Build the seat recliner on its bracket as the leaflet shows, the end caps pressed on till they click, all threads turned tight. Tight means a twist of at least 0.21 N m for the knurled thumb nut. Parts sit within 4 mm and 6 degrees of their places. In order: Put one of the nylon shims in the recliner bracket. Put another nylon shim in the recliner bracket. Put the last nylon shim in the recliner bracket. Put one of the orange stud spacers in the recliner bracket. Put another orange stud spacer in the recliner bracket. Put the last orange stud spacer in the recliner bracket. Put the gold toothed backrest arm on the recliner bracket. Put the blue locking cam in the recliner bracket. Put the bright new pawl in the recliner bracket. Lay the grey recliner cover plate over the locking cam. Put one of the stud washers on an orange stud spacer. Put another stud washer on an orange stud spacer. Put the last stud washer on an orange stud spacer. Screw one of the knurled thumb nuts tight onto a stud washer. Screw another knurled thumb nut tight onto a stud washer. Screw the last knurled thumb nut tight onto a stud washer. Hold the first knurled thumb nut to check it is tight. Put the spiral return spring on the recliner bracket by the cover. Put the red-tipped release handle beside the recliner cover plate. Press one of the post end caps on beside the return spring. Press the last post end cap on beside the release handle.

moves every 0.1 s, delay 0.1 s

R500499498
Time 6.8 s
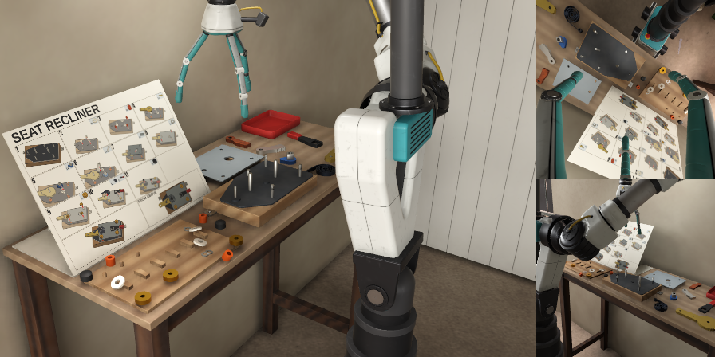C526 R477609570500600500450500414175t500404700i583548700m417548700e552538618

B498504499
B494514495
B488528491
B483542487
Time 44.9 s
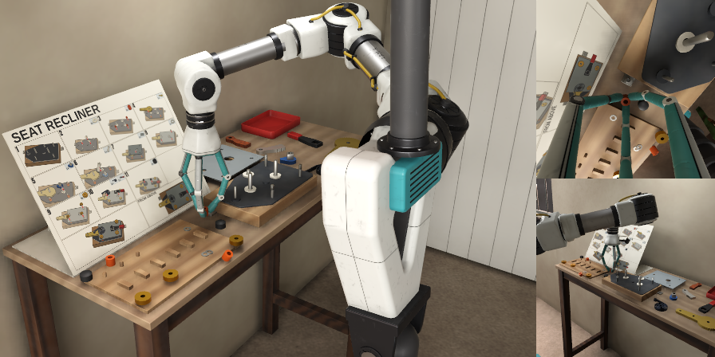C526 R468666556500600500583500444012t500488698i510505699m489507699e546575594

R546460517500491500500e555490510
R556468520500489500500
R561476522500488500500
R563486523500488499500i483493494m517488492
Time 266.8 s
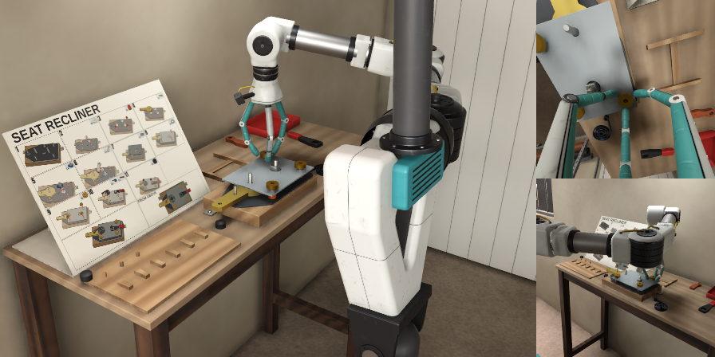C526 R500659612500600506462494592036t500476700i521512700m479512699e588598600

R501499499500428500500
R501499499500448500500t500503499i497498499m503498499
R500498499500475500500t500508497i490494496m509495497
R500498499500512500500t500511496i487491495m512493496
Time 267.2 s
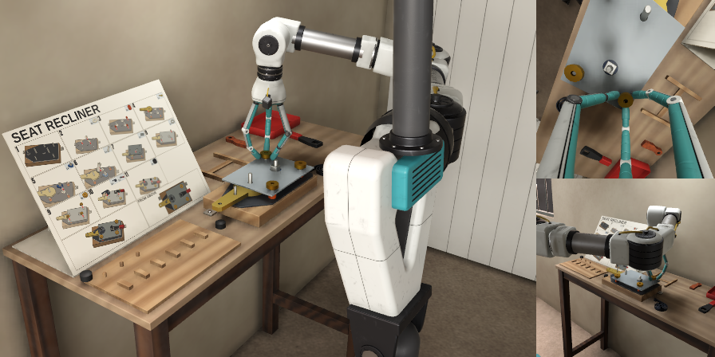C526 R500659612496600505411494545027t500480700i517511700m483510699e591599600

R500498499500543500500e497497500
R499498498501563500500t500512496i485490494m513492495
R499498498501571500500i484491494m511491495
R499498498501574500500
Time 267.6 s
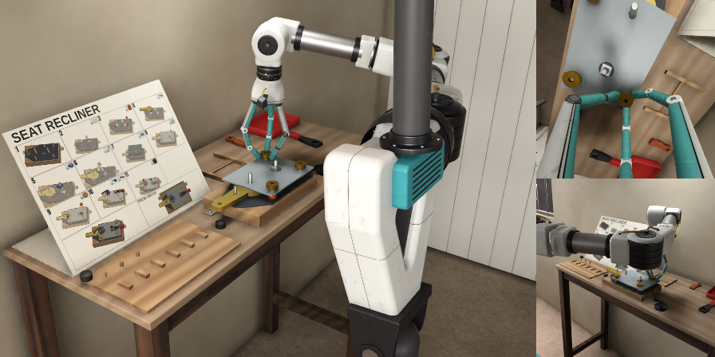C526 R500659612499600506437494578024t500482699i517509699m486510698e589598600

R499498499500575500500
R499498499500576501500t500513496i483491494m511490495
R500498499501576501500t500514496i482491494m512490495e493498501
R500498499501576500500
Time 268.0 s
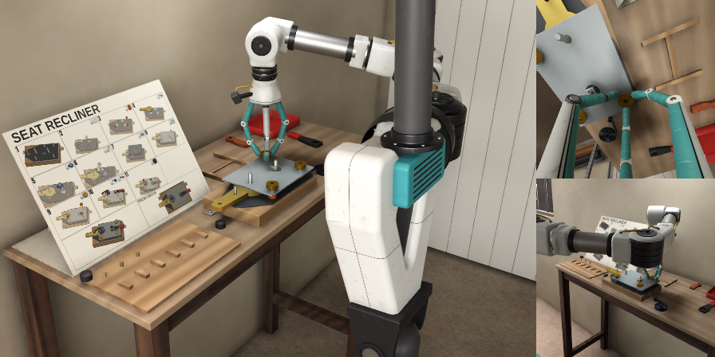C526 R500659612503600505514495599024t500481699i516509699m486509698e585599600

R500498499501576500500i483490494m513490495
R500498499500576500500
R500498499501576500500t500513496i485490494m512490495
R500498499501576500500
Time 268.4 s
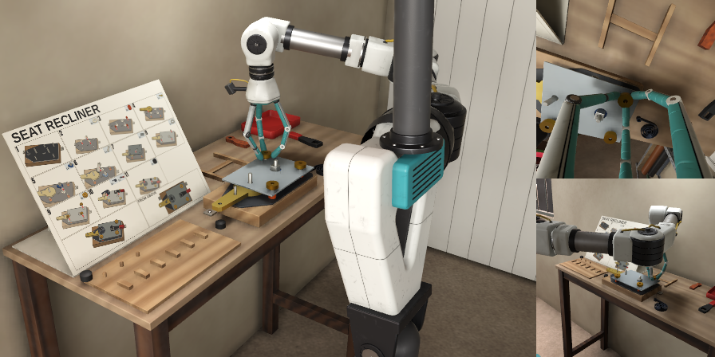C526 R500659612506600501583494556023t500482699i516509699m486509698e583598601

R500498499501576500500t500512496m511490495
R501498500501576501500e503501500
R501498500500576501500
R501498499500576501500
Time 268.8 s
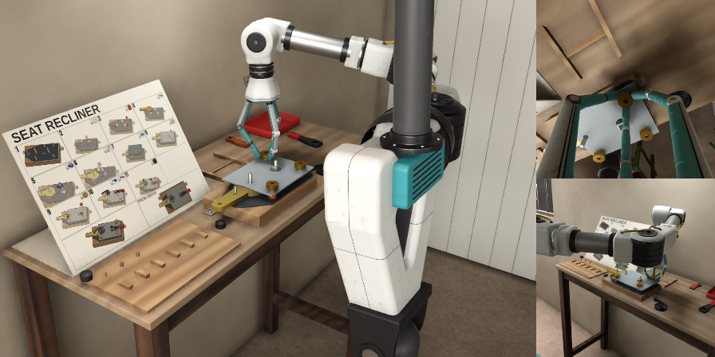C526 R500659612505600497597494476024t500482699i516509699m485509698e584599601

R501498499500576500500t500513496i484490494m513489495
R501498499500576500500
R501498499500576500500e509499499
R501498499500576500500
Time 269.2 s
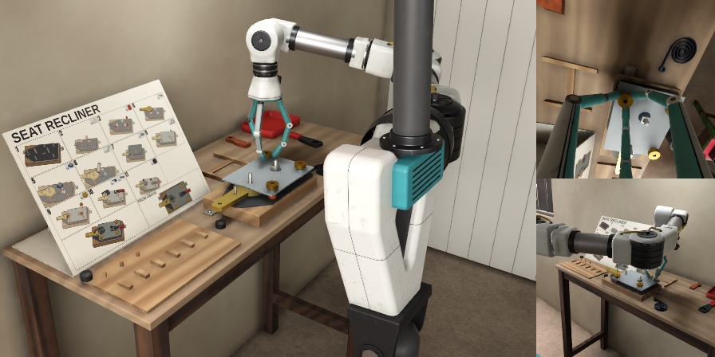C526 R500660612501600494547495412024t500482699i516509699m485509698e587600600

R501498498500575500500
R501498498500575500500t500514496i483488493m514488494
R501498498501576500500t500513496i484489493m513489494
R501498498501576500500i484489494m512489495
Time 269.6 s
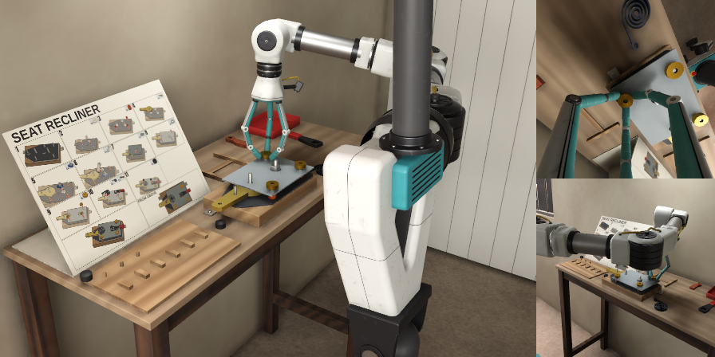C526 R500660612496600496467495406023t500482699i516509699m485509698e590600600

R501498498500576500500i484489493m513488494e506498499
R501498498500576501500t500515495i481487492m516487493
R501498498500572501500t500513496i484489493m513488494
R501498498500553501500i485489494m512489495
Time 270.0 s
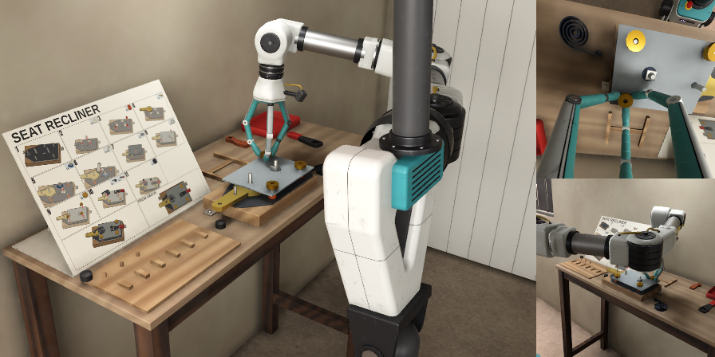C526 R500660612494600500408495461023t500482699i516509699m485509698e592599599

R501498498500531500500t500514496i482488493m514487494
R501498499500513500500t500513497i484489494m512489495
hold
Rt500514496i483488493m514488494
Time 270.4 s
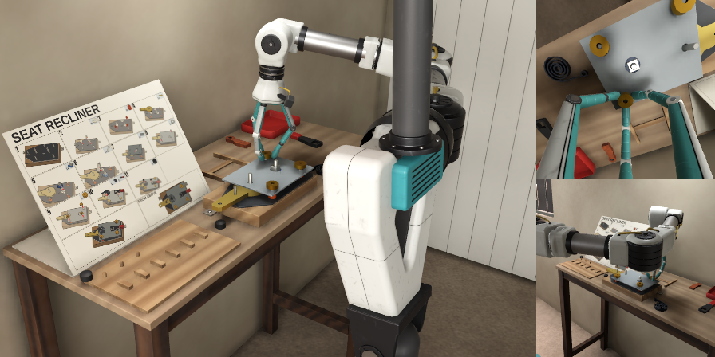C526 R500660612494600502400495496024t500482699i516509699m485509698e592599599

Rt500515495i482487492m515487493
Rt500511497i486490495m511490496
R501498498500499500500t500504499i495497499m504497499
R501498498500495500500t500499500i501500500m499500500
R501498499500477500500t500498500i501501500m499500500
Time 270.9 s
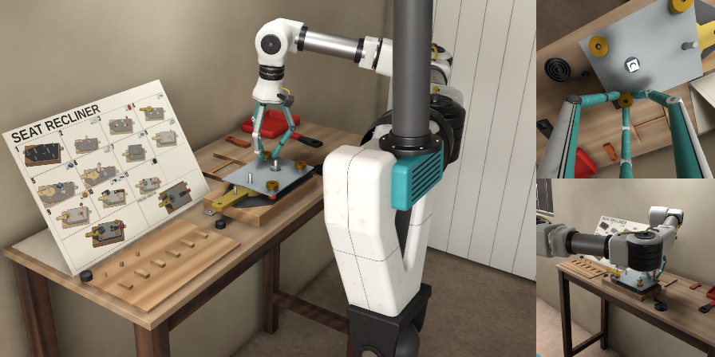C526 R500659612494600502400495495026t500481699i517510700m485510699e592599599

R500499499500457500500t500498500i501501500m498500500
R500499499500442500500t500498500i502501500m498501500
R500499499500435500500t500497500i502501500m497502500e499500500
R500499499500433500500
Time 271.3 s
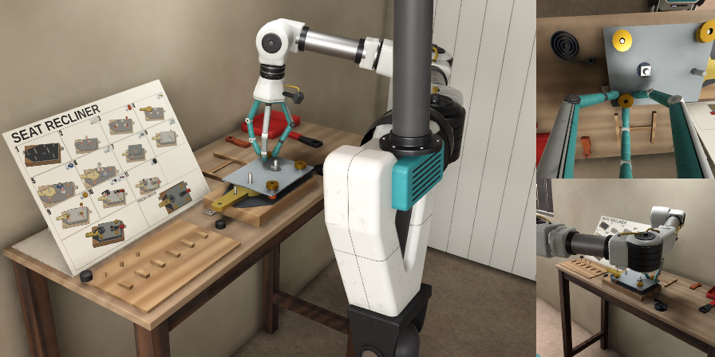C526 R500660612494600499417494445032t500478699i519512700m482511699e592600599

R500498499500432500500m499501500
R499498499500432500500t500499500i501500500m499500500
R499499499500431500500m499500500
R499498499501431500500
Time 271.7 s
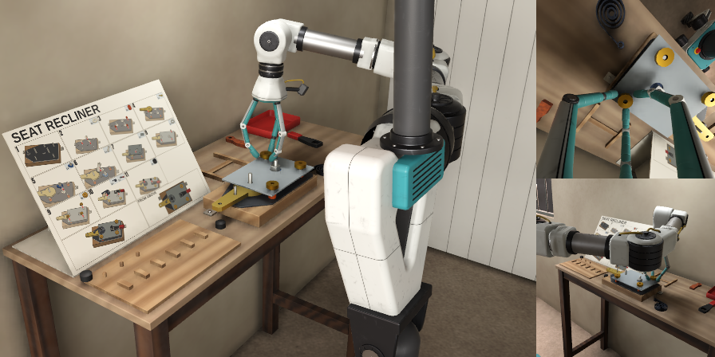C526 R500660612497600495476494403035t500476699i520512700m480512699e589600600

R500498499501431500500e492499501
R499498499501431500500m499500500
R499499498500431499500
R499499498500431499500
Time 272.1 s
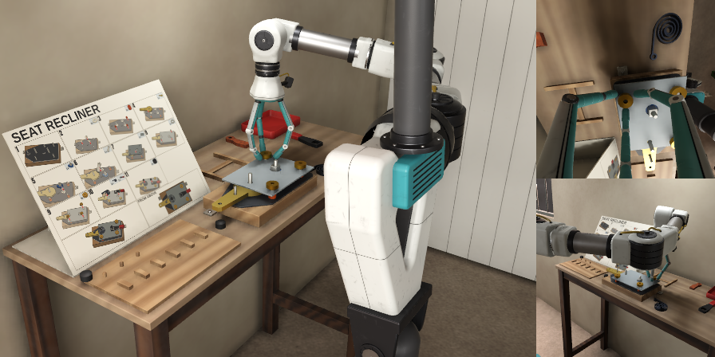C526 R500659612501600494550495413035t500476699i521512700m479512699e586599600

R499499498500432500500
R500498498500432500500
R500498498500432500500e495497501
R500498498500431500500
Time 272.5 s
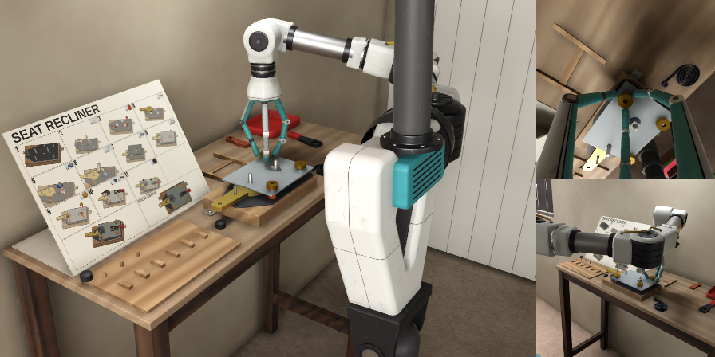C526 R500660612505600497595494471036t500476699i521512700m479512699e584599601

R500498498500431500500t500503500i497498500m502499500
R500498497500431500500t500505500i495497500m504498500
R500498497500435499500t500505500
R500499498500453499500t500504500i497498500m504498500
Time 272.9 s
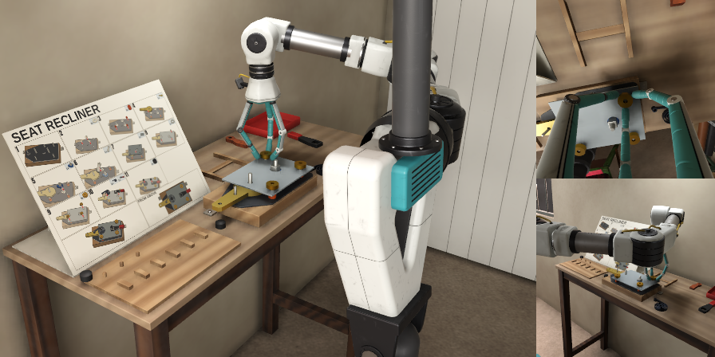C526 R500659612506600501590494544028t500479700i517510700m482510699e583599601

R500499499500478500500t500504499i494497498m504498499
R501499499500512500500t500511496i485491494m514492495
R501499499500540500500t500518493i476485489m523487490e500499500
R501499499500559500500t500520493i475485489m525486490
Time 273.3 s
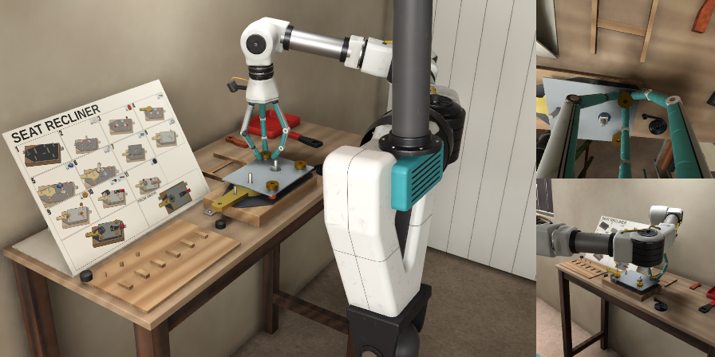C526 R500660612506600501588494547024t500482699i515509699m484509699e583599601

R500498499501568500500t500519493
R501498500501571500500m523486490
R501498499501571501500t500515495i479487491m518487492
R501498499500571501500t500512496i483489493m514489494
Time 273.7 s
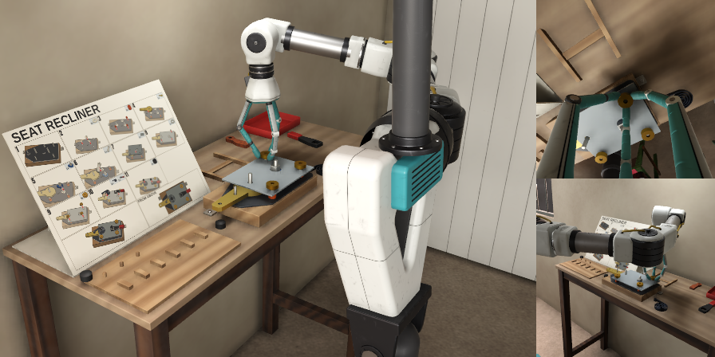C526 R500660612505600497596494474023t500482698i515509699m485510698e584599601

R501498499500571501500e508500499
R501498499500571500500i483490493
R501498499500570500500
R501498499500562500500t500514496i480490493m516488494
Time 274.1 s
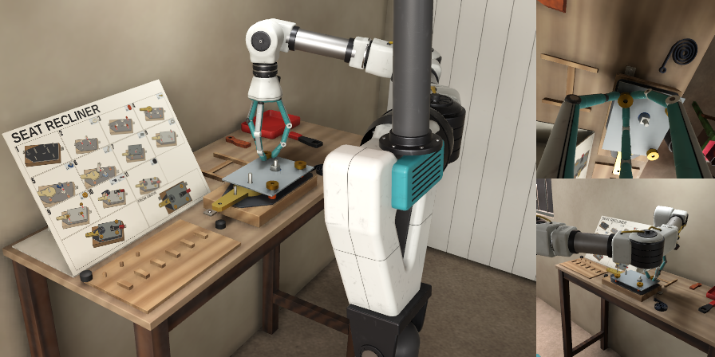C526 R500660612501600494551495414024t500482698i516508699m485510698e586599600

R501498499500552500500i479491492m515488494
R501498499500544500500
R501498499500538500500i480489492m517488493
R501498499500527500500
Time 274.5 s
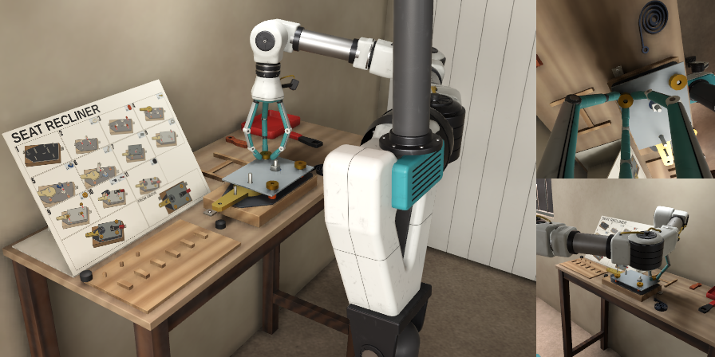C526 R500660612498600494500494400023t500482698i515509699m484509699e588600600

Rt500514495i479488491m518488492
Rt500515495m519488492
Ri478488491
Rt500516495i476487490m521487491
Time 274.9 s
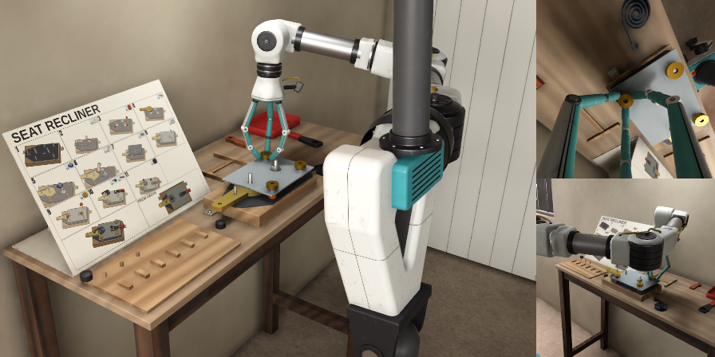C526 R500660612497600495487494401023t500482698i515509699m484509699e589600600

Rt500518494i474486489m523486490
R501498498501504500500
R501498498501523500500
R501498498501542500500
R501498498500540500500e506498499
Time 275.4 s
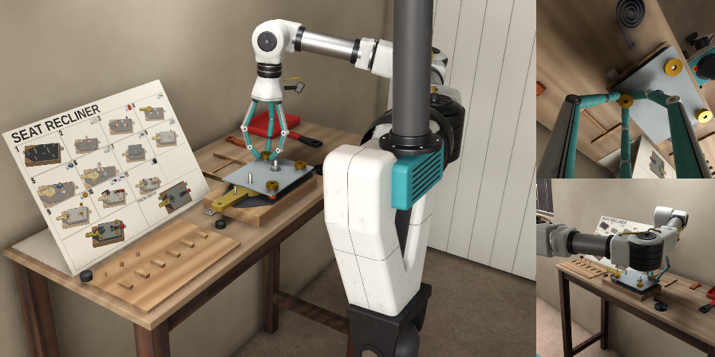C526 R500660612496600496468495405023t500482698i515509699m484509698e590600600

R501498498500526500500
hold
hold
hold
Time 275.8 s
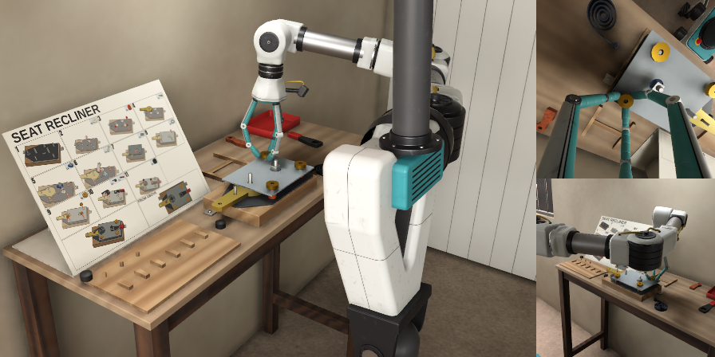C526 R500660612496600497448495415023t500482698i515509699m484509698e590599600

hold
R501498498500524500500
R501498498500543500500
R501498498500542500500
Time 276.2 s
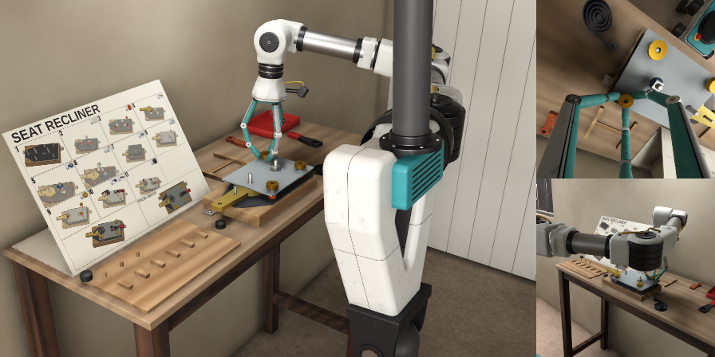C526 R500660612495600497433495426023t500482698i516508699m485509698e591599600

hold
R501498498501512500500
hold
Ri472489489m522484490
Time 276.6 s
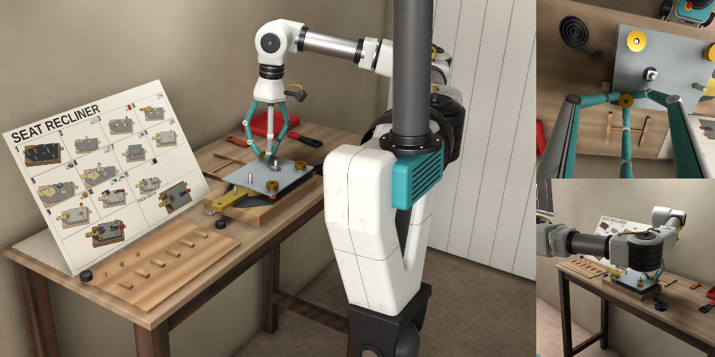C526 R500660612495600499418495443023t500482698i516508699m485510698e591599600

hold
R501498498500500500500
R500498498500502500500
R500498498500512500500
R501498498500525500500
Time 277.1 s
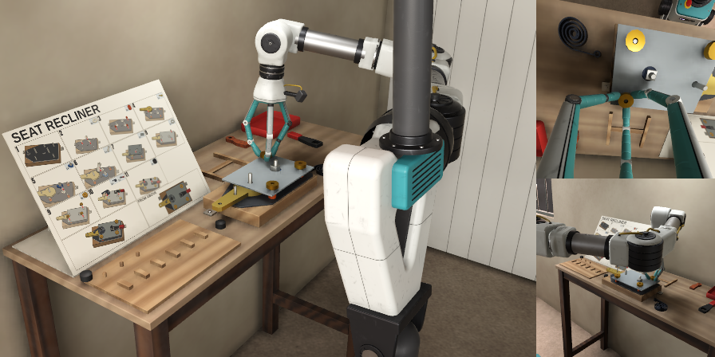C526 R500660612494600499416495446023t500482698i516508699m486510698e591599599

R501498497500534500500t500517495i471490489m521483490
R501498497500537500500
R500498497500528500500
hold
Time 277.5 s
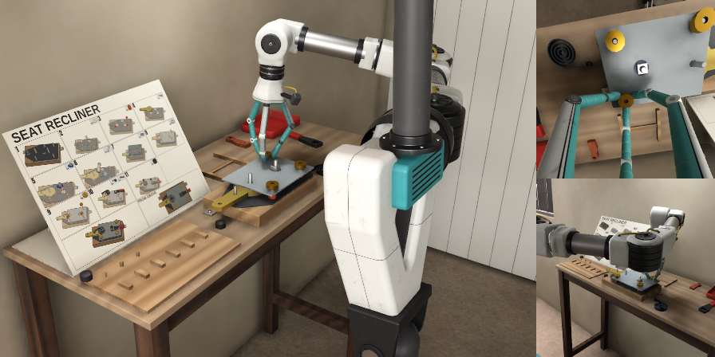C526 R500660612495600501402495479023t500482698i516508699m486510698e591600599

R500498498
Ri470492488m519482490
hold
R500498497501501500500
hold
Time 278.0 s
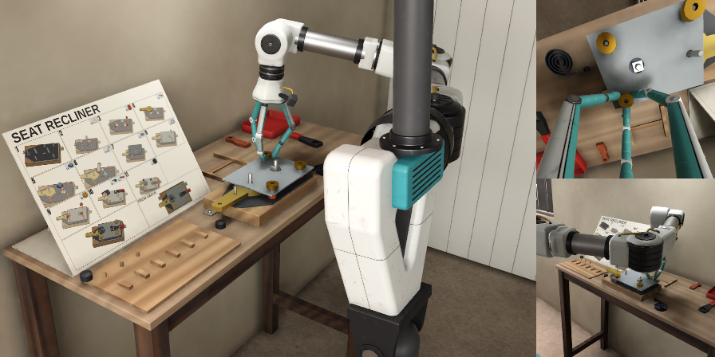C526 R500660612495600501401495485023t500482698i517507699m486510698e591600599

Rt501517494i469493488m518481490
hold
Rt501513496i477493492m514486493
R500498498500500501500t500504499i492498498m505496498
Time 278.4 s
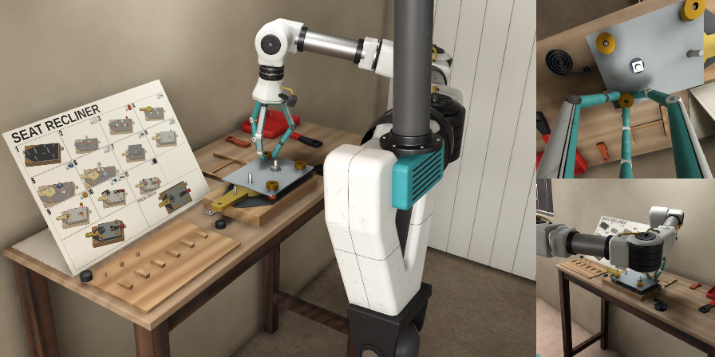C526 R500660612495600502401495485023t500482698i517508699m486509698e591600599

R500498498500495500500t500499500i501500500m500501500
R500498498500476500500t500499500i501501500m499501500e501498500
R500498498500455500500t500498500i501501500m499501500
R500498499500438500500t500498500i502501500m499501500
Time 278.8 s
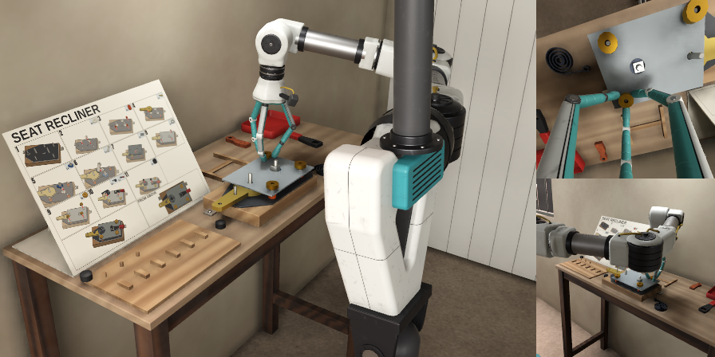C526 R500660612494600501404495472027t500480699i519508699m483510699e591599599

R500498499500430500500t500498500i502501500m499502500
R500498500500427500500
R499499499500426500500t500499500i501502500m498501500
R499499499500426499500t500498500i501502500m498500500e491499501
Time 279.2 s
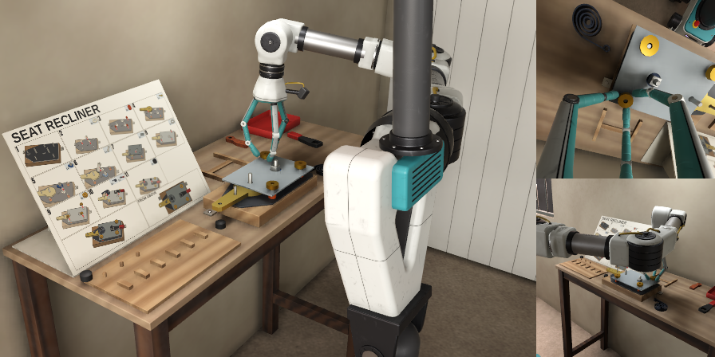C526 R500659612495600497449495414032t500478699i521509699m482512699e590600600

R500499499500426499500m498500501
R500498499500426500500t500499501i500501500m498500501
R500499499500426500500t500501501i497499500m501499501
R499499499500426500500t500504500i495498500m504497500
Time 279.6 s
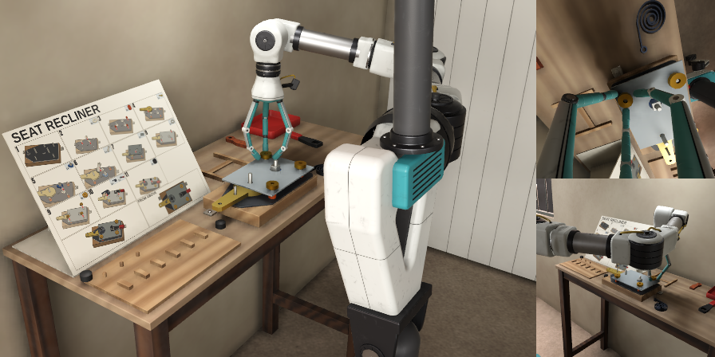C526 R500660612500600494527495404035t500476699i521511700m480512700e587599600

R499498498500430500500t500505500
R499498498500450500500t500502499i498500499m502498499
R500498498500474500500t500506498i492496497m508495497
R501499498500502500500t500514495i483490493m517491493
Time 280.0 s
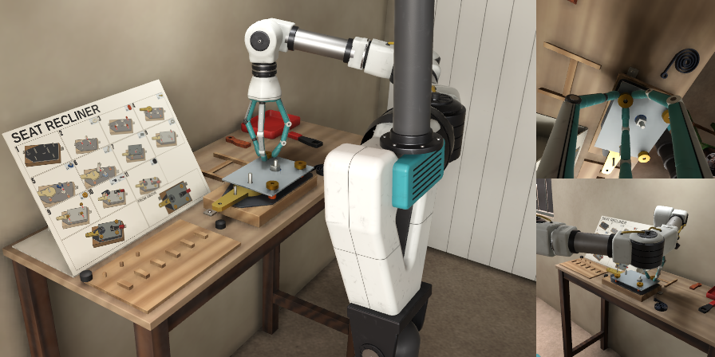C526 R500660612503600495582494443027t500479699i517510699m483509699e584600601

R501498499500522500500t500518494i479487491m522489491e503498500
R501498499500534500500i479487492
R501498499501537500500t500518494i477488491m522487491
R501498498501528500500t500515495i479491492m519487492
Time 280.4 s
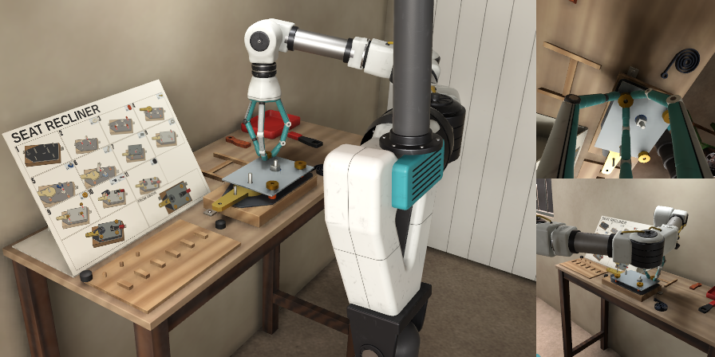C526 R500660612502600494569494427023t500482698i516506698m486511698e585599600

Rt500511497i481496494m514486494
R501498498500507500500t500513496i477497493m515483493
Rt500516496i474497492m517481492
Rt500518494i471496490m519479490
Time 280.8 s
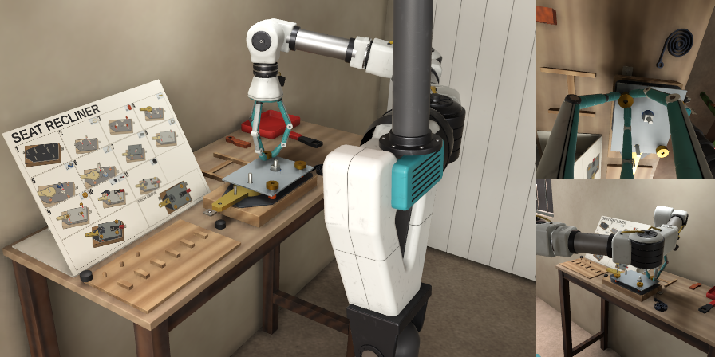C526 R500660612501600495554495416023t500482698i517504698m487512698e586599600

Ri471497490m519478490
R500498498500502500500m519477490
R500498498500513500500i471498490m518477490
R501498498500525500500
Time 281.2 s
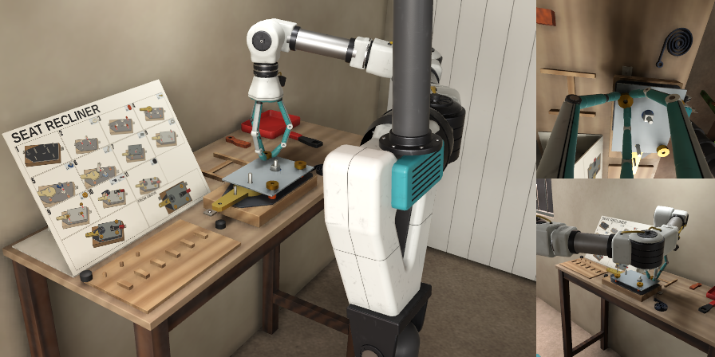C526 R500660612501600494551495414022t500483698i517504698m487512699e586599600

R501498498500535500500i470500490m518475489
R501498498500537500500
R500498498500529500500i469503490m516472489
hold
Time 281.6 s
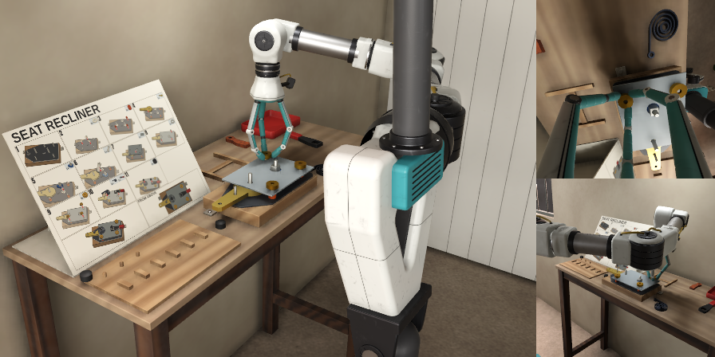C526 R500660612499600494518495402022t500483698i516503698m488514698e588600600

Ri469505490m514469489
hold
hold
hold
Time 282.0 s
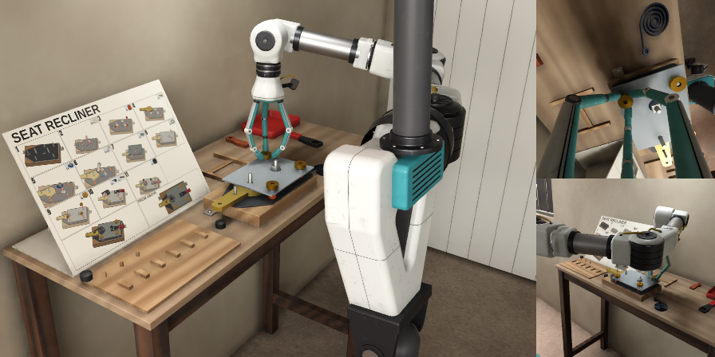C526 R500660612499600494512494401022t500483698i516503698m487514699e588600600

R499498498500508500500
R499498497500514500500
R500498497500519501500
R500498498501520501500
R499498498500516500500
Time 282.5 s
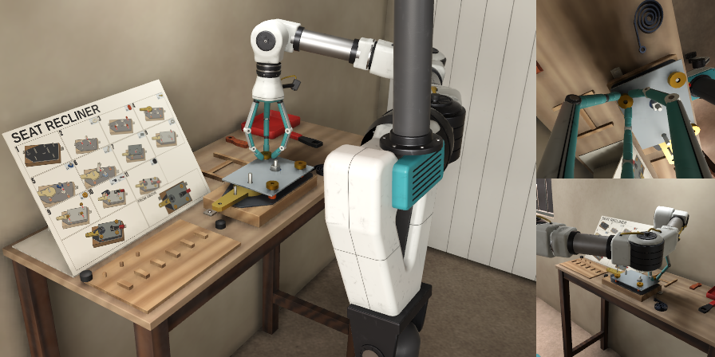C526 R500660612498600495499495400022t500483698i516502698m487514698e589600600

R499498498500510500500
hold
hold
hold
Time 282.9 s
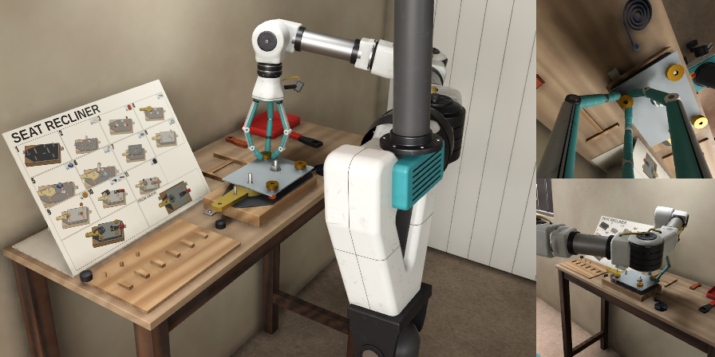C526 R500660612498600495489495401023t500483698i516502698m488514698e589600600

hold
R498498498500483500500e498497500
R497498498500466500500t501513496i480500494m516480492
R496498498500458500500t500504499i494502499m505492498
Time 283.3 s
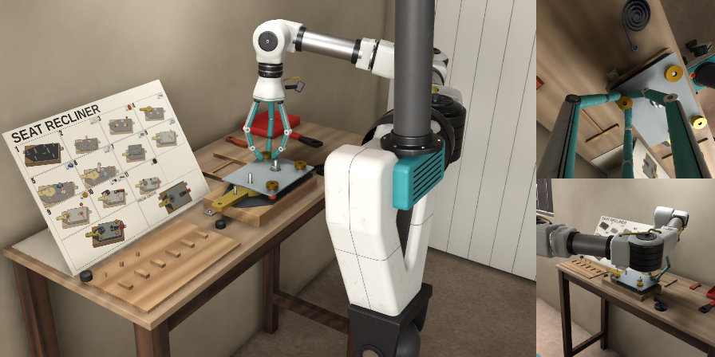C526 R501660612498600494496494400022t500483698i513502697m485514699e589599600

R496498498500461500500t500499500i502499500m502501500
R497498498500473500500t500499500i502499500m501503500
Rt500498500i502499499m500503500
Rt500498500m498502500
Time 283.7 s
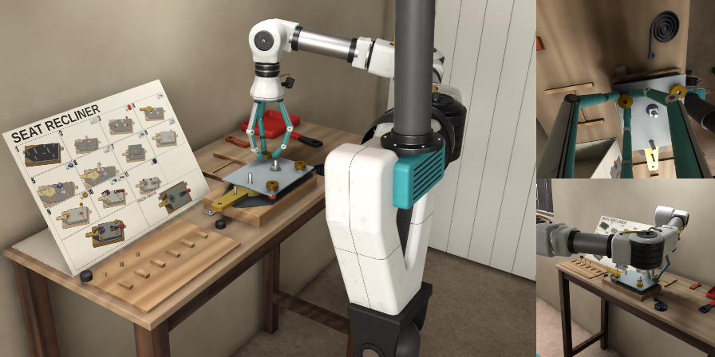C526 R500660612500600494534494406027t500480698i518504698m486515699e586599600

Rt500497500i501500499m497502500
hold
Rt500500499i501500500
Rt500501500
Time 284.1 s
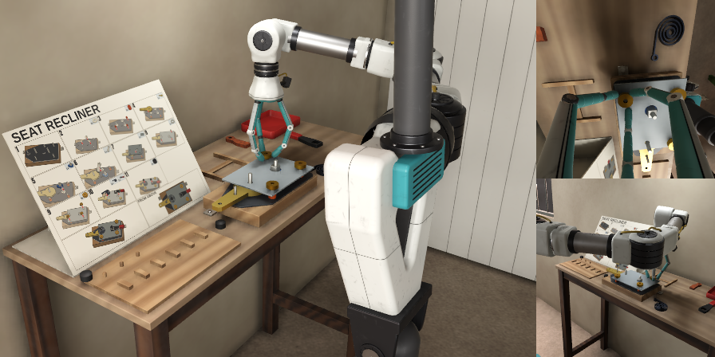C526 R500660612501600494537494407032t500478698i520504698m482517699e586599600

Rt500501500
Rt500499501i502504501m499499500
Rt500498501i502506501m497497500
Rt500497501i502507501m497497500
Ri501505501m497497500
hold
